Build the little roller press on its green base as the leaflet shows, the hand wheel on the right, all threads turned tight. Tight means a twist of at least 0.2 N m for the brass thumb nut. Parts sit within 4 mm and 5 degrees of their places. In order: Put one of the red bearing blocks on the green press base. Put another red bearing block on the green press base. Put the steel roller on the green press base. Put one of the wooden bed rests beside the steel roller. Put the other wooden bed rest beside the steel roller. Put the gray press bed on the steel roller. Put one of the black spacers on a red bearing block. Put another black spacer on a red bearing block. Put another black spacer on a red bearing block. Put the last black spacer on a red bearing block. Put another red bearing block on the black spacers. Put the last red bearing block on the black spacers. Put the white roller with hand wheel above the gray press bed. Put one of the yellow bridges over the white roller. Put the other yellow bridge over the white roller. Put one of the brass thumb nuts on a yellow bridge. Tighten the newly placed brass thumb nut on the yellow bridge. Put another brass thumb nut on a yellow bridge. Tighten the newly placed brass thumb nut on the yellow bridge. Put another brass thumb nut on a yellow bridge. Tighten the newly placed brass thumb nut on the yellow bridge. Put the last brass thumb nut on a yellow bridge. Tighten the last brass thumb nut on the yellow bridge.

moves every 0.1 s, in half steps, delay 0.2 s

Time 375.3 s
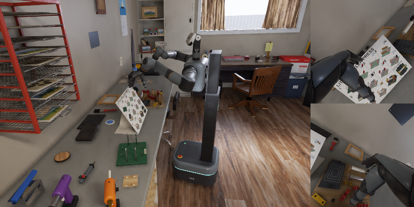C523 R486620722500600500406500535096t517487622i529606624m506607625r482607621e558596787 L466623620500600500594500465096t517513622i529394623m506393625r482393621e551600549

hold
R502518504500490500500t500506502i499494501m500494500r501494500
R506546509500474500500t500511502i499489501m500488500r501488500
R509570515499460502500t500512501i499489501m500488500r501488500
R512586519499450502500t500512500i499488500m500488500r501489500
R514594520499446502500t500510500i499488500m500488500r501488500
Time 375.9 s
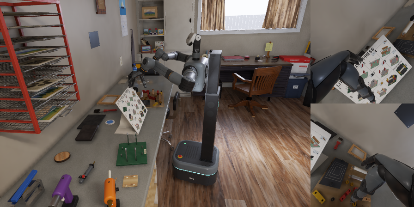C523 R487629723500600500402500518082t517497624i528595625m506596625r483596621e565601791 L466623620500600500594500465096t517513622i529394623m506393625r482393621e551600549

R512598519499444502500t500511500i499489500m500488500r501488500
R512598519500444500500t500513500i499489500m500488500r501488500
R512598519500444500500t500511500i499488500m500488500r501488500e548516513
R511598521497444501500t500510500i499494500m500493500r500495500
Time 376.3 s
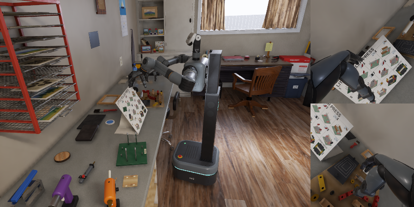C523 R489650728499600501403500476054t517511624i527581625m506582625r484582621e579609796 L466623620499600500594500465096t517513622i529394623m506393625r482393621e551600549

R511598521497446501500t500503500i499495500m500495500r500495500
R511594521499448502500t500502500m500497500r500497500
R510588518499450502500t500499500i500499500m500499500
R508576517499456502500t500506499i500496499m500498499
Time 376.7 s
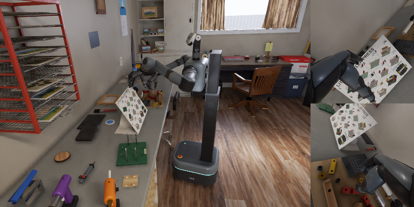C523 R492674732499600499424499435038t517519624i526573625m506573625r485573621e585613797 L466623620499600500594500465096t517513622i529394623m506393625r482393621e551600549

R506562513500464500500t500503500i500499500m500499500
R505540508500476500500t500505499i500497499
R502516504t500499500i500501500
Rt500499500
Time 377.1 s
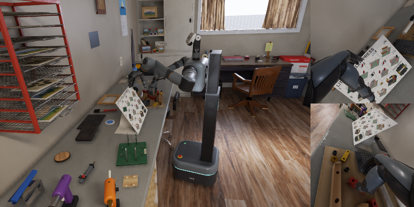C523 R493686734499600498441498420033t517522624i526571625m506572624r485573621e583616796 L466623620499600500594500465096t517513622i529394623m506393625r482393621e551600549

hold
hold
R500514500
R499540502502504501500
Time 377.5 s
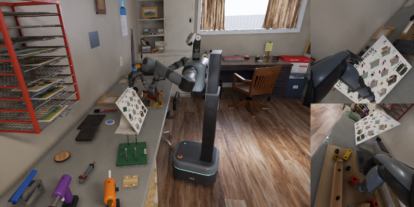C523 R493686735499600498441498419034t517522623i526572624m506572625r485573621e583617796 L466623620499600500594500465096t517513622i529394623m506393625r482393621e551600549

R501550503
R502544501
R500528500499502502500
R500512500
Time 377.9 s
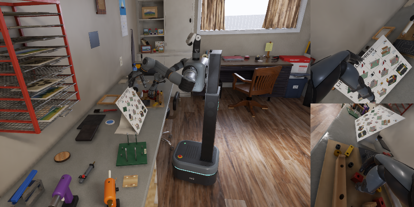C523 R493695735499600499440498420034t517522623i526572624m506572625r485573621e582621795 L466623620499600500594500465096t517513622i529394623m506393625r482393621e551600549

R501502498500500500500
hold
Rm500499500r500499500
Rt500505500i500496500m500495500r500495500
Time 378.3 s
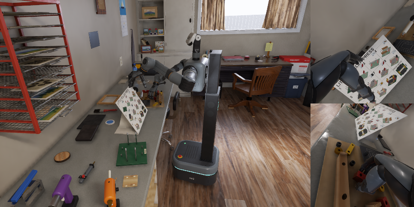C523 R493697735498600499439498421033t517522623i526572624m506572625r485572621e582622795 L466623620499600500594500465096t517513622i529394623m506393625r482393621e551600549

R500500500500502500500r500495500
Ri500496500m500495500r500495500
R502500501500500500500t500504500i500496500m500495500r500494500
R500500500500498500500i500496500m500495500r500494500
R500500500t500504500i500496500m500495500r501494500
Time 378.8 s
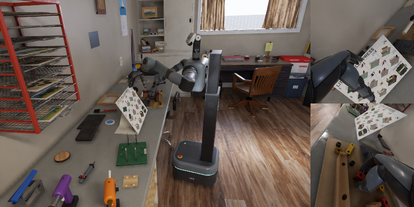C523 R493697735498600499439498421023t517527623i525567624m506566625r486566621e583622795 L466623620499600500594500465096t517513622i529394623m506393625r482393621e551600549

Rt500504500i500496500m500495500r500499500
Rt500499500i500496500m500500499
Ri500496500
Rt500509498i500497499m500496499r500498499
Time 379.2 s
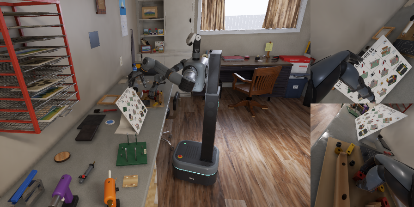C523 R493696735498600499439498421017t517528624i525563625m506562625r486563621e582622795 L466623620499600500594500465096t517513622i529394623m506393625r482393621e551600549

Rt502522493i499492497m500492498r500496499
Rt503532488i499486494m500490497r500495498
R500492500t504532487i499484494m500490496
R500480500m500489495
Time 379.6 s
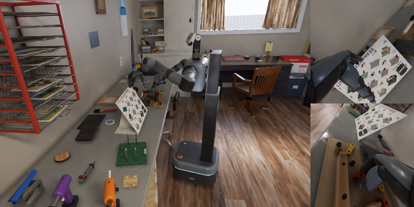C523 R494696735498600499439498421014t517531623i525562624m506561625r486561621e582622795 L466623620499600500594500465096t517513622i529394623m506393625r482393621e551600549

R499466502
R499456502e503474507
R498442496i499483493e499466506
R496430491
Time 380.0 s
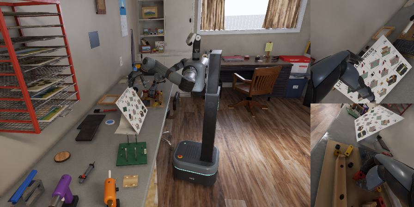C523 R493689735498600499439498421014t517531623i525562624m506561625r486561621e583618796 L466623620500600500594500465096t517513622i529394623m506393625r482393621e551600549

R490418475500504500500
R482408456501506498500
R474404439502508497500
R469404427501508498500
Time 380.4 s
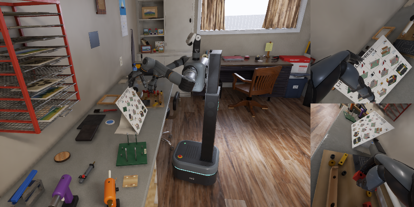C523 R491673730499600499437498422014t517531623i525561624m506561624r486561621e580612796 L466623620499600500594500465096t517513622i529394623m506393625r482393621e551600549

R470414430501506498500
R474428439501506498500
R485452460
R494478482
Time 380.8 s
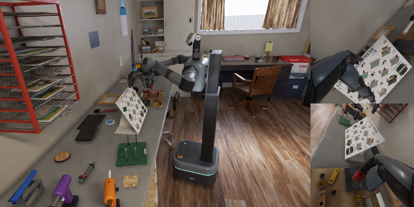C523 R484653714500600500433500426014t517531623i525561624m506561624r486561621e568609792 L466623620500600500594500465096t517513622i529394623m506393625r482393621e551600549

Re497494498
hold
hold
B497500496
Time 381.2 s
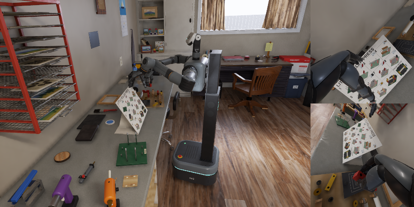C523 R484651713500600500433500426014t517531623i525561624m506561624r486561621e566607791 L466622620499600500594500465096t517513622i529394623m506393625r482393621e551599549

B488500487
B475501473
R509496501 L509494501 B463501459
R511494502 B454502449
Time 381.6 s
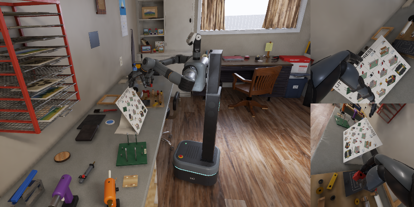C523 R489652715501600500430501429014t517531623i525561624m506561624r486561621e576608790 L468623623500600500592500462096t517513622i529394623m506393625r482393621e552599549

L507496500 B446503441
R503498499 L500500500 B441504434
R503498499 L500500500 B438504432
B437504433
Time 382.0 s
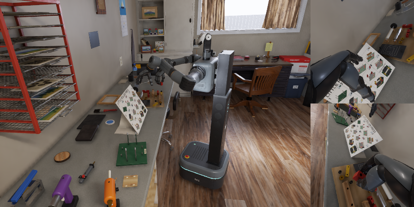C523 R527652726500600500417500444014t517531623i525561624m506561624r486561621e619608783 L486623640500600500583500444096t517513622i529394623m506393625r482393621e552599550

B438504435
B442503439
B449503447
B458502456
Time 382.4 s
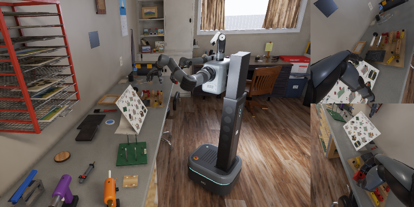C523 R560651727500600500408500460014t517531623i525561624m506561624r486561621e667607765 L505622650499600500571501430096t517513622i529394623m506393625r482393621e554599550

R495502501 B469501467
R495502501m500488495r500497499 L495504501 B480501480
L496504500
R495502501 L496502500 B499501503
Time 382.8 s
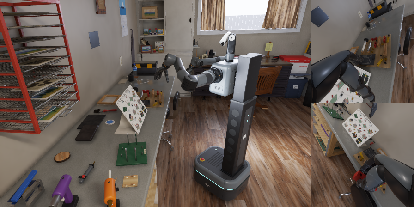C523 R581651725500600500404500470014t517531623i525561624m506561624r486561621e690608751 L518622654499600500563501423096t517513622i529394623m506393625r482393621e555599550

B501501511
B500501518
B500501526
R500496496 L503498495 B500500534
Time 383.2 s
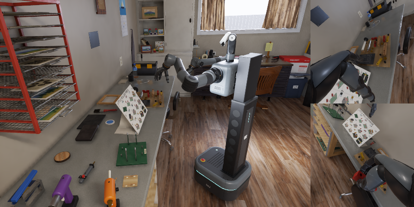C523 R577652723500600500405500467014t517531623i525561624m506561625r486561621e686608752 L516623650500600500566500425096t517513622i529394623m506393625r482393621e557599547

B500500542
B500500548
L498500499 B500500554
B500500559
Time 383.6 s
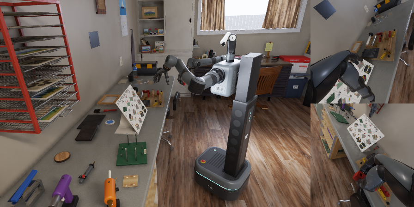C523 R565651712500600500410500456014t517531623i525561624m506561625r486561621e670608754 L514623632499600500574500433096t517513622i529394623m506393625r482393621e568600535

R501498498 B500500564
L501500498 B500500569
B500500574
L501500498 B500500577
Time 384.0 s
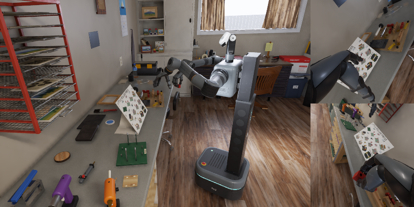C523 R549651690500600500422500437014t517531623i525561624m506561625r486561621e645608755 L516623601499600500587500451096t517513622i529394623m506393625r482393621e587600520

R501500498 B500501579
B500501581
R501498498 B499501583
B499501584
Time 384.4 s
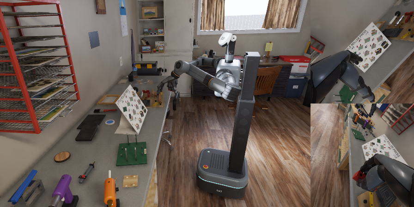C523 R538651666500600500437500422014t517531623i525561624m506561625r486561621e615608748 L525623572500600500596500471096t517513622i529394623m506393625r482393621e614600506

B500501583
Ri499484494m500487494r500498500 B500501582
L500500500 B499501580
B499501577
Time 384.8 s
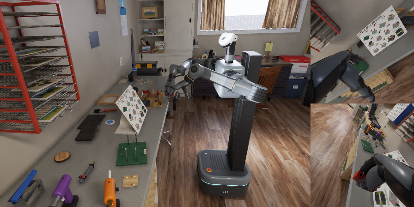C523 R531651631500600500461500408014t517531623i525561624m506561624r486561621e586608734 L546623537500600500600500498096t517513622i529394623m506393625r482393621e646600500

Rr500496499 B500501574
B500501570
R499500502 B499501565
L499500502 B499501559
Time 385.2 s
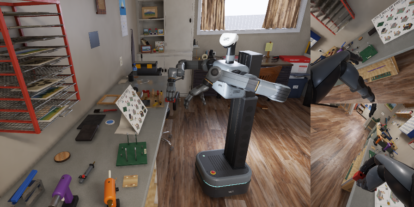C523 R534651603500600500483500402014t517531623i525561624m506561624r486561621e563608715 L568623515500600500598500521096t517513622i529394623m506393625r482393621e675600501

B500501554
B500501548
B499501541
R499500502 B499501533
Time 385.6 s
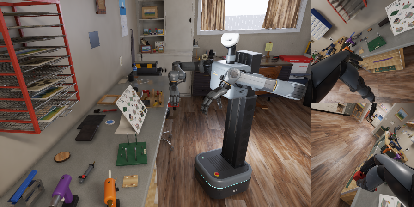C523 R538651586500600500497500400014t517531623i525561624m506561624r486561621e550608698 L585623503500600500594500535096t517513622i529394623m506393625r482393621e696600506

L499498502 B499501527
B499501519
L499500502 B500501512
R498498503 L498500503
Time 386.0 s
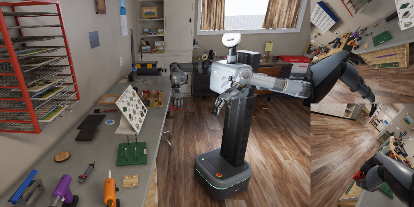C523 R542651576500600500505500400014t517531623i525561624m506561624r486561621e544608689 L596623498500600500591500542096t517513622i529394623m506393625r482393621e706600509

B507501500
B518501498
R498502496 B530501495
B540500489
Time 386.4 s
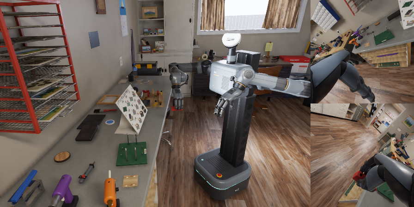C523 R541651572500600500508500400014t517531623i525561624m506561624r486561621e539608685 L597622496499600499589501545096t517513622i529394623m506393625r482393621e706599509

B549499487
B556499489
B561499491
B564498492
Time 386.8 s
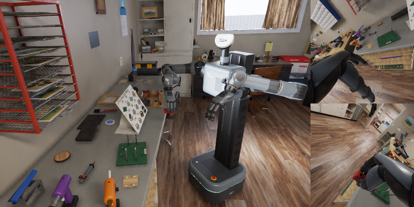C523 R522651563500600500508500400014t517531623i525561624m506561624r486561621e521608676 L577622486500600499590501544096t517513622i529394623m506393625r482393621e687599500

B565498492
B563498495
B558498497
B551498498
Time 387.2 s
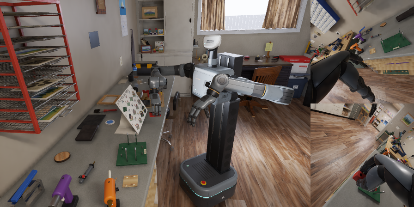C523 R492652550500600500507500400014t517531623i525561624m506561624r486561621e496608664 L547623472500600500590500544096t517513622i529394623m506393625r482393621e660599487

B543498499
B533498501
B522498502
hold
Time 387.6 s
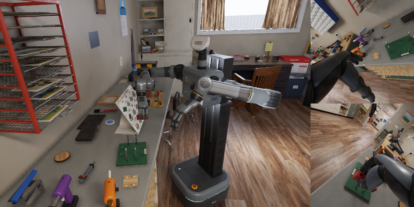C523 R477652544501600500506500400014t517531623i525561624m506561624r486561621e479608657 L531623466500600500590500543096t517513622i529394623m506393625r482393621e642599478

Rt503530488m500487493
hold
hold
hold
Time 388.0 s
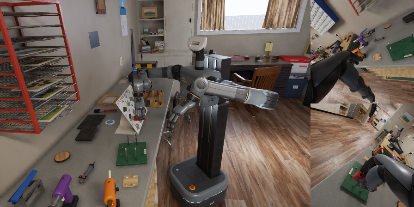C523 R477651542500600500507500400014t517531623i525561624m506561624r486560621e477608655 L531622465500600499590500543096t517513622i529394623m506393625r482393621e640599477

hold
L500500500
hold
hold
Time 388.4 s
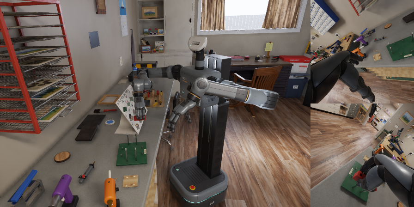C523 R476651542500600500507500400014t517531623i525561624m506561624r486560621e477608655 L530623465500600499590500543096t517513622i529394623m506393625r482393621e641599477

hold
R493506470 B500500500
R486510438
R482516411499498502500
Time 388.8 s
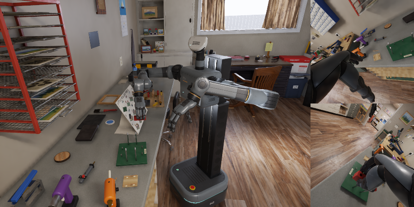C523 R475652540500600500506500400014t517531623i525561624m506561624r486560621e476608653 L530622465500600499590500543096t517513622i529394623m506393625r482393621e641599477

R478518395
R477520385497498501500
R474522381496498502500
R474528381496498502500
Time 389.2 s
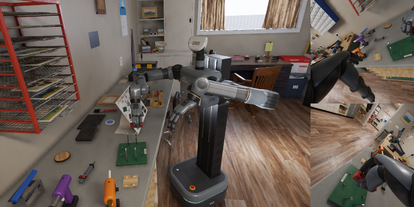C523 R470656518501600500508500400014t517531623i525561624m506561624r486560621e474612631 L530623465500600499590500543096t517513622i529394623m506393625r482393621e641599477

R476532387496498502500
R481544409e534508401
R487548436
R492530467498500503500
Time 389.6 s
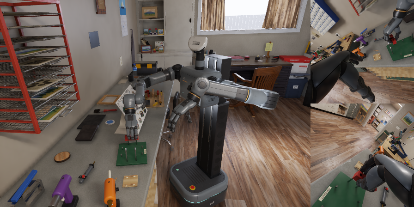C523 R465664494501600499510499400014t517531623i525561624m506561624r486560621e480615606 L530623465500600499590500544096t517513622i529394623m506393625r482393621e641599477

hold
hold
R499500502497500501500
R500500500
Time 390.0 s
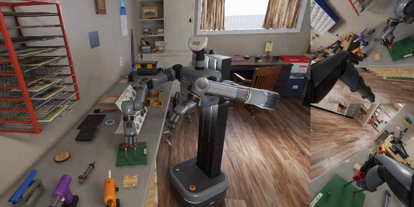C523 R464668490499600498510498400014t517531623i525561624m506560624r486560621e483616601 L530623465500600499590500543096t517513622i529394623m506393625r482393621e641599477

hold
R498500503
R499502506501498498500
R500506504
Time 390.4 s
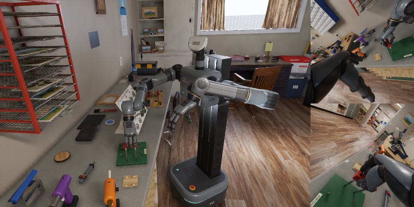C523 R464668490499600497510498401014t517531623i525561624m506560624r486560621e482616602 L530623465500600500590500543096t517513622i529394623m506393625r482393621e641599477

R500508500500500500500
R500508500
R500506500
R499504502
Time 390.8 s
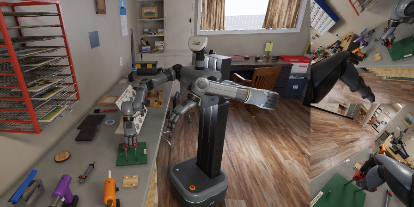C523 R464670491500600498510498401014t517531623i525561624m506560624r486560621e483617601 L530623465500600499590500543096t517513622i529394623m506393625r482393621e641599477

R499504502
R500506500
R502508501
R502508501
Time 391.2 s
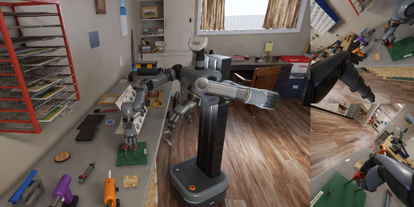C523 R464671491500600498510498401014t517531623i525561624m506560624r486560621e483618601 L530623465500600499590500543096t517513622i529394623m506393625r482393621e641599477

R500510500
R500510500
R500510500
R500508500
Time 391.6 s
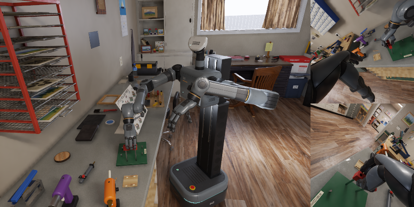C523 R464674491500600498511498401014t517531623i525561624m506560624r486560621e483619601 L530623465500600499590500543096t517513622i529394623m506393625r482393621e641599477

R500508500
hold
R500500500
hold
